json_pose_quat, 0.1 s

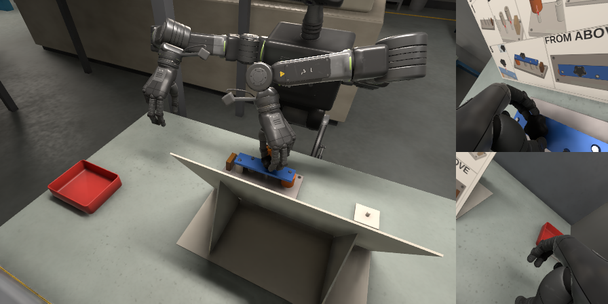R 520 -287 992, 0 0 -100, 100 0 0, 54, tips 15 12 125, 23 81 125, 6 81 125, -10 40 66, -22 39 60. L 508 34 936, -1 0 -100, -62 -78 0, 33, tips 16 -22 124, 24 -69 126, 7 -70 125, -10 -40 66, -21 -39 60. Base. Camera 1004 149 1426, -66 -32 -68, -44 90 1
{"right": {"position": [0.520, -0.287, 0.992], "rotation": [0.001, -0.707, -0.707, 0.001], "gripper": 0.054, "thumb": [0.015, 0.012, 0.125], "index": [0.023, 0.081, 0.125], "middle": [0.006, 0.081, 0.125], "ring": [-0.010, 0.040, 0.066], "little": [-0.022, 0.039, 0.060]}, "left": {"position": [0.508, 0.034, 0.936], "rotation": [0.001, 0.944, -0.329, -0.003], "gripper": 0.033, "thumb": [0.016, -0.022, 0.124], "index": [0.024, -0.069, 0.126], "middle": [0.007, -0.070, 0.125], "ring": [-0.010, -0.040, 0.066], "little": [-0.021, -0.039, 0.060]}, "base": [0.000, 0.000, 0.000]}

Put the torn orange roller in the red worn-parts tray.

{"right": {"gripper": 0.055, "thumb": [0.016, 0.012, 0.124], "little": [-0.021, 0.040, 0.059]}, "left": {"position": [0.507, 0.033, 0.936], "rotation": [0.000, 0.832, -0.555, -0.003], "gripper": 0.014, "thumb": [0.019, -0.061, 0.109], "index": [0.022, -0.051, 0.120], "middle": [0.006, -0.052, 0.118], "ring": [-0.010, -0.040, 0.063], "little": [-0.021, -0.039, 0.057]}}
